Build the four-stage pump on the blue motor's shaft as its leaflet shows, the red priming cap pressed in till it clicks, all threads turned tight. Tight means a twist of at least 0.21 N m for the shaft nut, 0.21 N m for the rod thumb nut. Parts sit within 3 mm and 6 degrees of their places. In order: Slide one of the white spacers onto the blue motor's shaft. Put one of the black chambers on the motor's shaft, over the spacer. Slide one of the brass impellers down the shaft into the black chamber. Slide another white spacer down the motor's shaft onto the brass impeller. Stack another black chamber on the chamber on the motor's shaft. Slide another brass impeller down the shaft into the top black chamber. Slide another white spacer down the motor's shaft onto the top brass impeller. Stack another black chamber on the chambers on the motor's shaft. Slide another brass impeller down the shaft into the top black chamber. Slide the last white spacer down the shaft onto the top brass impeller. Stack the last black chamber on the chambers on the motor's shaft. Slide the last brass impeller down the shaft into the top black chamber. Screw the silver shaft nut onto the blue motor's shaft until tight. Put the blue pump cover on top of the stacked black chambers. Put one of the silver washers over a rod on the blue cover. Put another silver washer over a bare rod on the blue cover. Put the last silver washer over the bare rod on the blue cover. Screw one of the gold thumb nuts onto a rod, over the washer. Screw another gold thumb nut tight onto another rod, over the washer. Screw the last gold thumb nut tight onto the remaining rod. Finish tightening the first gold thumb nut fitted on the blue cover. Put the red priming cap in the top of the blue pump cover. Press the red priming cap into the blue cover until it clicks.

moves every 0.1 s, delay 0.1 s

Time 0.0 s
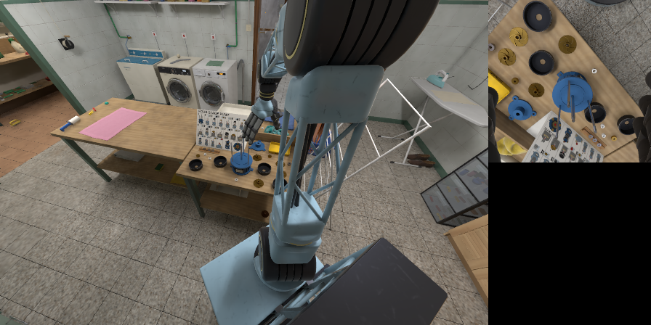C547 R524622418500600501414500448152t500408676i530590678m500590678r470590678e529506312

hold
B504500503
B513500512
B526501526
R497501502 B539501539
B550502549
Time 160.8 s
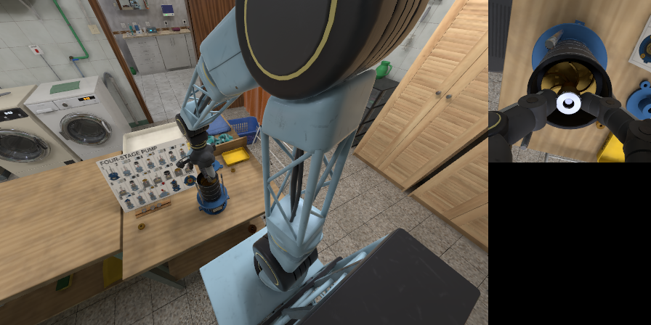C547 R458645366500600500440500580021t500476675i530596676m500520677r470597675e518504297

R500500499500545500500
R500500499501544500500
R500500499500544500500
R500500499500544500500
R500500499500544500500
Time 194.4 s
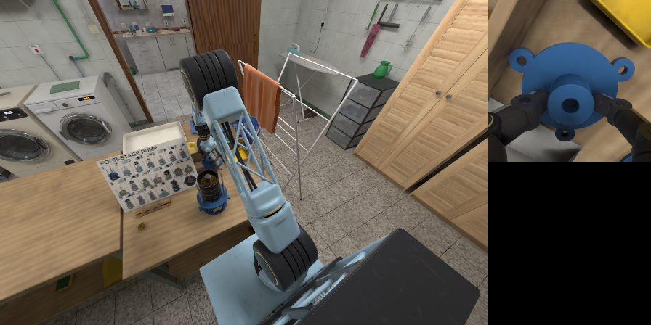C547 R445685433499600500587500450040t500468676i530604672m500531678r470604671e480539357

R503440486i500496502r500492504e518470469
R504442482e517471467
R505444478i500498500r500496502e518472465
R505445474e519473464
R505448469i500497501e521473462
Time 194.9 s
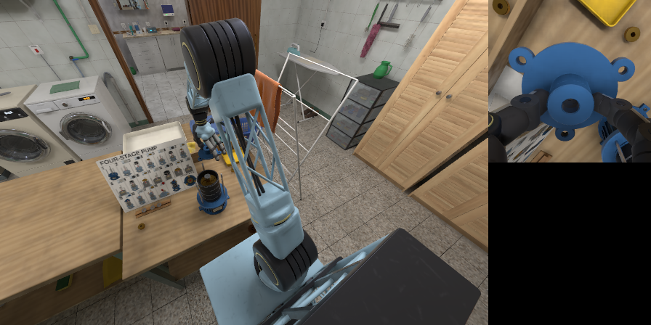C547 R447657425499600500587501450040t500468676i530597675m500531678r470595676e489524340

R506451465
R508455461
R509459458
R509463454
R509467450
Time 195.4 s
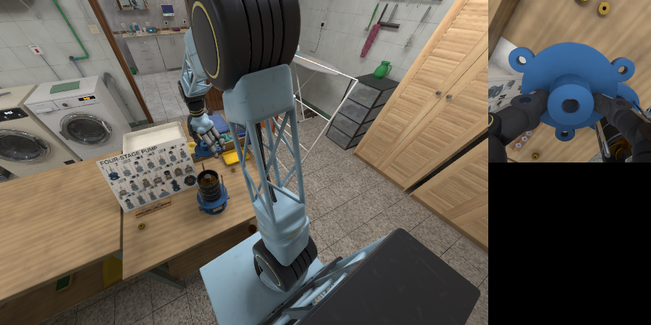C547 R450634406499600501587501450040t500468676i530595676m500531678r470595676e501512320

R510472448
R511478445
R511486447
R510494450
R507501461
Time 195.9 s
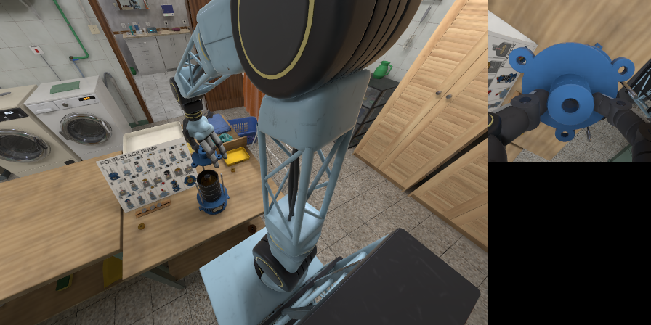C547 R455624380499600501587501450040t500468676i530595676m500531678r470595676e517504298

R504507475
R502508488
R501505496
hold
hold
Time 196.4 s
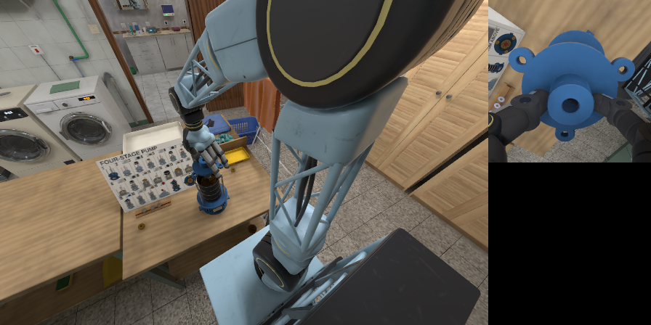C547 R457627371500600500587500450040t500468676i530595676m500531678r470595676e522503292

hold
R501503494500500499500
R502507488500500498500
R502509485500501498500
R501508487
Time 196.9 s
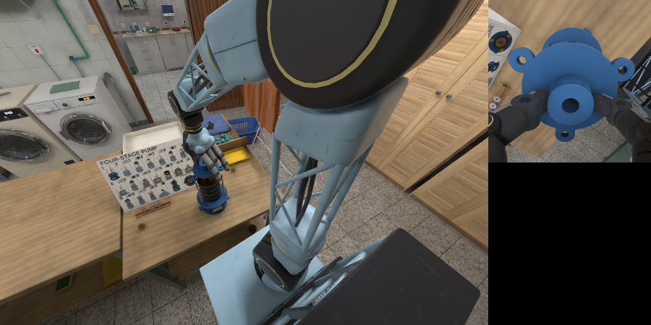C547 R458629368501600500587499450040t500468676i530595676m500531678r470595676e522503292

R501507492
R501507497
R500508500
R500509500
R500513500
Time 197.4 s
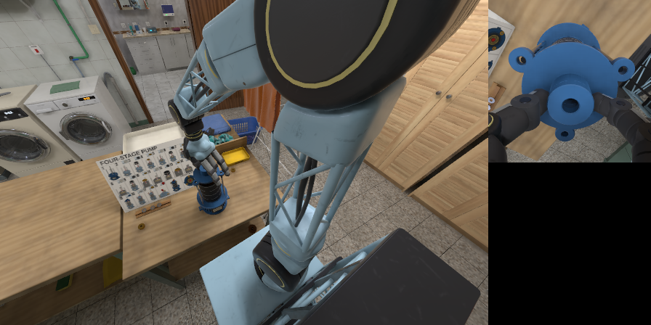C547 R458633365502600500586498450040t500468676i530595676m500531678r470595676e522503292

R501516500
R500515500
R500511500t500516495m500474491
R500506500t500505499m500491498
Rt500499500m500500501
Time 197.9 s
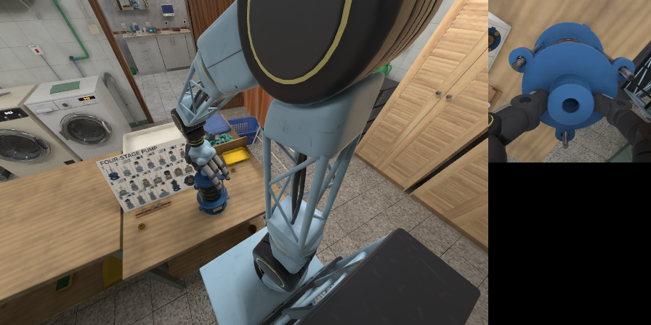C547 R458640366502600500586498450040t500468676i530595676m500532678r470595676e519503295

Rm500501500
Rt500499500
Rt500499500m500500499
Rt500497500m500502500
Rt500492500i500510495m500506500r500510495
Rt500491500i500519489m500507500r500517491
Rt500494500i500520488m500504500r500517490
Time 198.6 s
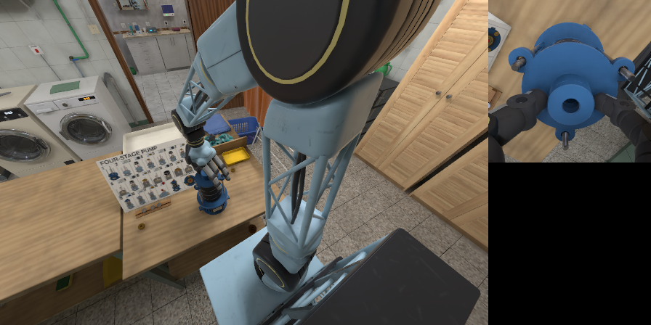C547 R458640365502600500586498450052t500462676i530600674m500537678r470599674e518504295

Rt500498500i500518488r500516489
Ri500512491r500514489
Ri500508493r500511492
Rr500507495
Ri500505496r500503497
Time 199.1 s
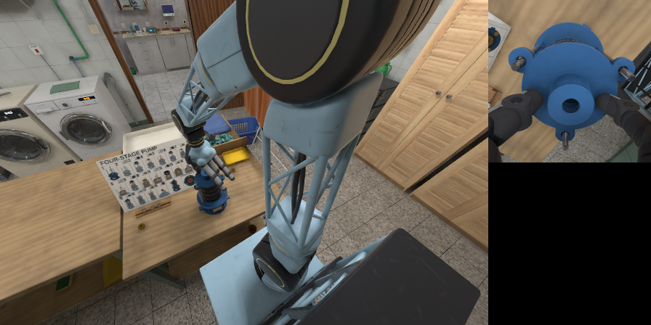C547 R458640365502600500586498450058t500458676i530620661m500540678r470624658e518504295

Ri500505496r500501499
Rr500501499
Ri500503497r500504496
R501495500r500504496
R500487500
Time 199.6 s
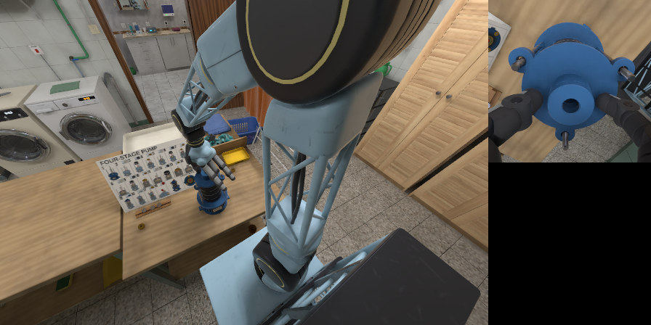C547 R458640365502600500586498450058t500458676i530624658m500540678r470622659e518504295

R500480500
R500478500r500504496
R501483500
R500491500
Rr500503497
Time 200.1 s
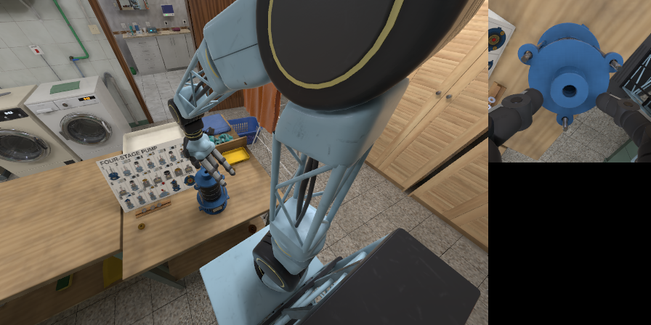C547 R458632365502600500586499450058t500458676i530625657m500540678r470622659e522503291

hold
hold
Rt500499500r500505496
Rt500492503m500507502
Rt500476505m500523504
Rt500460503m500535502r500501499
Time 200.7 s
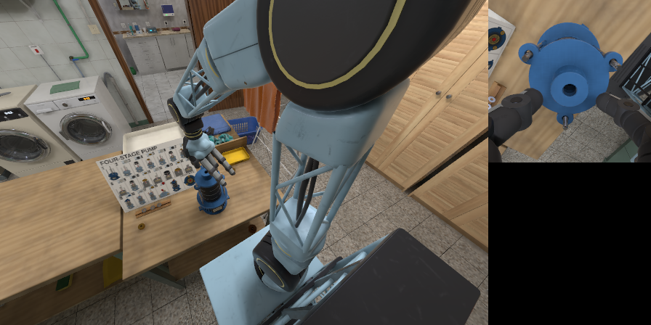C547 R458632365502600500586498450061t500457676i530625657m500541679r470624657e522503291

Rt500458498m500542498
Rt500469496m500531496r500499501
hold
Rt500491497
Rt500497498m500501499
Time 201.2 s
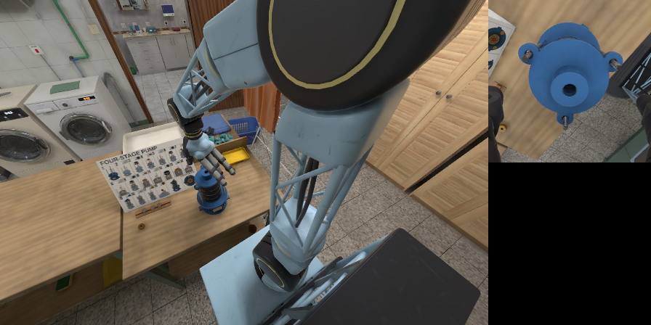C547 R458632365502600500586498450152t500411677i530625657m500589679r470625657e522503291

R499499500t500500499m500498500
R492495499t500504500m500495500
R481491498t500507500m500492500
R464493495t500510500m500490500
R451499493t500510499m500490499
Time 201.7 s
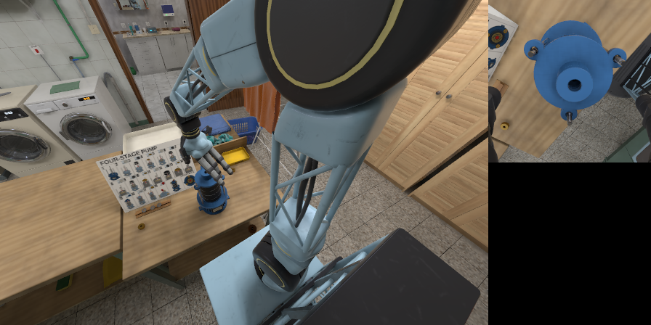C547 R455630365502600500586498450149t500412677i530625657m500585679r470625657e521503292

R444507492t500509499m500490499
R444510492t500507499m500490499
R445514493500497501500t500506500m500489500
R444517493500492501500t500506500m500489500
R444521492500489501500t500507500m500489500
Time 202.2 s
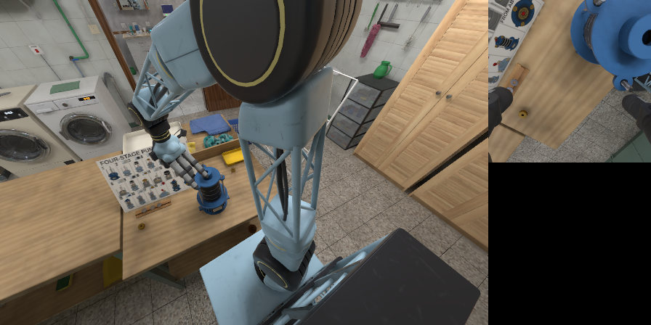C547 R428632361502600500587498451120t500425676i530625657m500569678r470625657e507506301

R444524492500487501500t500508500m500489500
R446527492500487502500t500508499m500488500
R447530493500487502500t500509500m500488501
R449533493500486502500t500509500m500488496
R452536493500486502500t500509500m500488490
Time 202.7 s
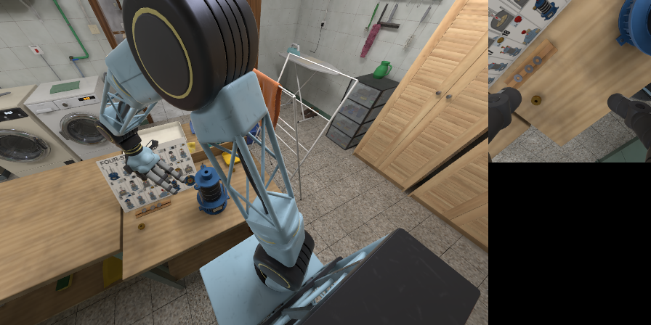C547 R401645357502600500595498470093t500435676i530625657m500552678r470625657e485514311

R454539493500486502500t500509500m500489485
R457542494500487502500t500509500m500490486
R461546495501489502500t500510499m500490491
R466550496501492502500t500510495m500490496
R472553496500495501500t500511490m500490499e458532502
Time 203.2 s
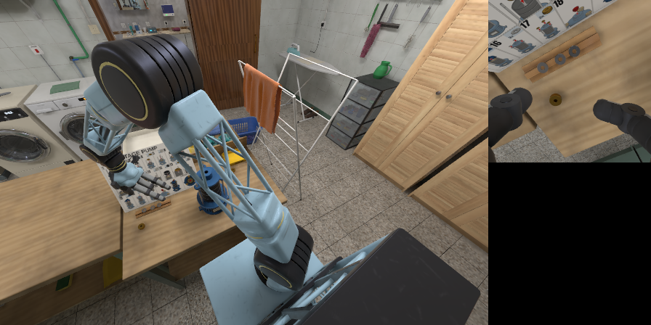C547 R378665354501600500600499492063t500447676i530625657m500533661r470625657e464527319

R477556497500498501500t500511486m500495500e458533497
R483554498t500511486m500495500e462530493
R490550499t500510490e470527497
R496538501t500508495m500498500
R499527501t500507499
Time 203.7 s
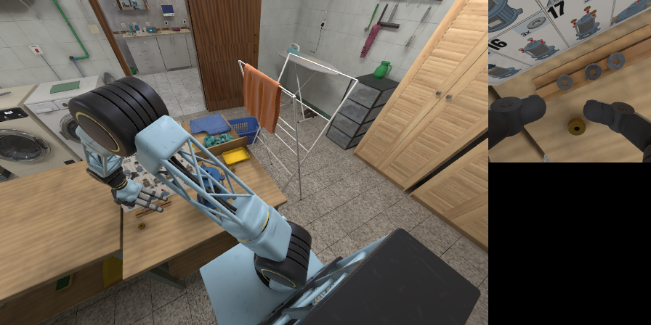C547 R367691352501600499600499496035t500465659i530625657m500523660r470625657e445543319

R500513501t500506501
Rt500506501
Rt500502499i500499501m500496498r500499501
R501500500t500499500i500501500m500499500r500500499
Rt500499500r500500499
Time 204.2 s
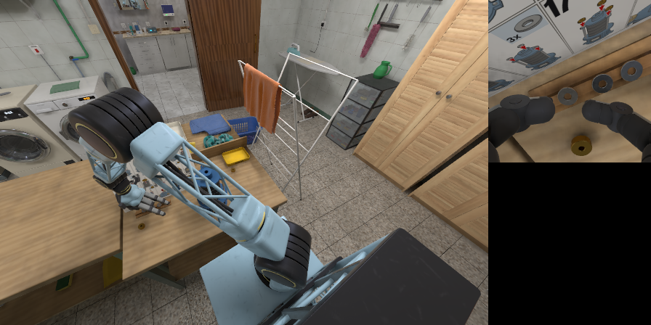C547 R367699352500600500600500496025t500474658i530624657m500522660r470625657e441547319

R500502500t500503499i500497502m500496499r500498502
R499506500t500503500i500499501m500501500r500501499
R498510499i500502498e492507496
R499513499m500503501e490508494
R500511499i500503497r500504496e492506494
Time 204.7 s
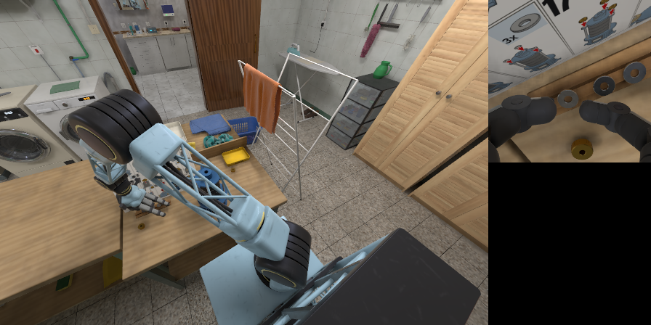C547 R366701352500600500600500496022t500475657i530622659m500521659r470622659e440548319

Rr500505496
hold
Ri500503497m500501501r500504496
Rt500502501i500503497m500498501r500501499
Rt500505501m500496501
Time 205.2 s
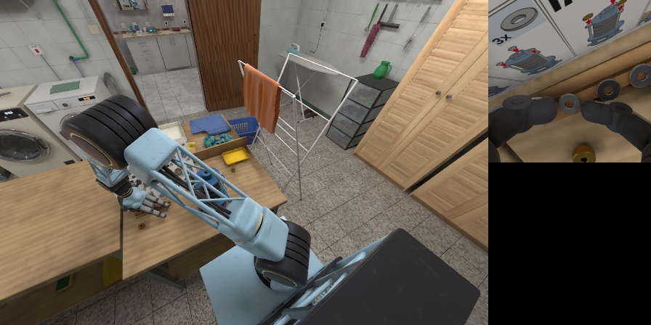C547 R366703352500600500600500496023t500476657i530622659m500522659r470624657e438550318

hold
Ri500503497m500495500
Rt500503500m500495500
Rt500499499i500503497m500498499
Rt500501498i500500499m500495497r500496504
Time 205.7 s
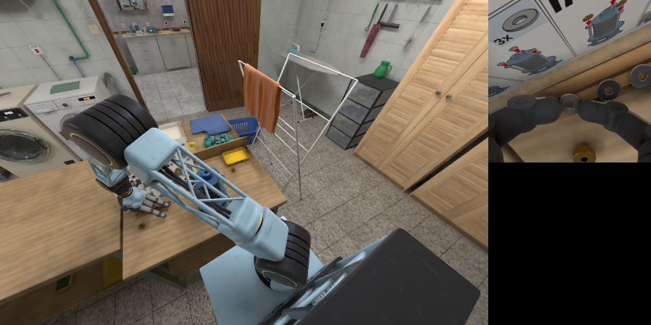C547 R366703352500600500600500496016t500479658i530621660m500518660r470625657e438550318

Ri500496503r500493506
Rt500503499i500495504m500495498r500493506
Ri500496503r500492506
Ri500498501r500492506
Ri500499500r500492506
